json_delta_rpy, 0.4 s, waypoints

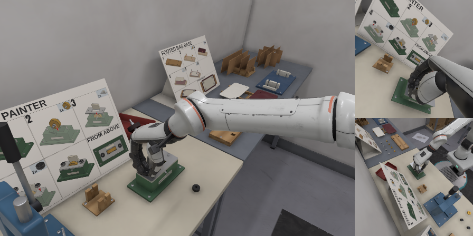R 694 56 83, 0 0 -100, 100 -3 0, 16, tips 18 46 176, 34 82 178, 9 85 178, -14 61 79, -31 59 72. Camera 283 455 643, 52 -66 -54, -75 -66 8

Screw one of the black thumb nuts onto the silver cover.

{"arm": {"position": {"x": -0.4, "y": -1.2, "z": 0.9}, "rotation": {"roll": -0.3, "pitch": 0.1, "yaw": 0.0}, "grip": 0.13, "thumb": {"thumb_x": 0.3, "thumb_y": -1.9, "thumb_z": 0.2}, "index": {"index_x": 0.1, "index_y": 1.8, "index_z": 0.3}, "middle": {"middle_x": 0.0, "middle_y": 1.7, "middle_z": 0.5}, "ring": {"ring_x": -0.2, "ring_y": 0.4, "ring_z": -0.6}, "little": {"little_x": 0.6, "little_y": -0.1, "little_z": 0.1}}}
